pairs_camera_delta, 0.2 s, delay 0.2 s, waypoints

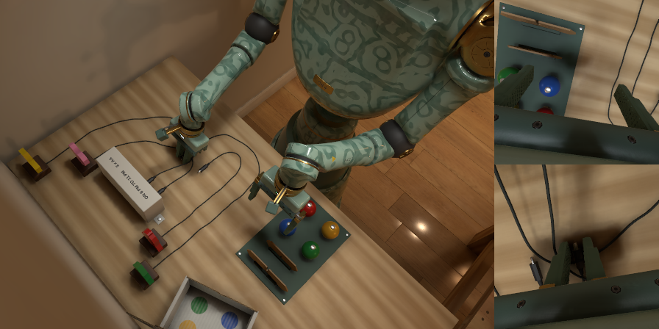R -184 -24 1235, -26 58 77, -70 -67 27, 19. L 57 116 1044, -27 58 77, -70 -66 26, 110. Base. Camera 1126, 8 -44 -90

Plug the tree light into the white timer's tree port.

R: position x=+11 y=-9 z=+7 | L: position x=+0 y=+0 z=+0 rotation rx=+0.0 ry=+0.4 rz=-0.1 | base forward=+0 left=+0 turn_left=+0.0
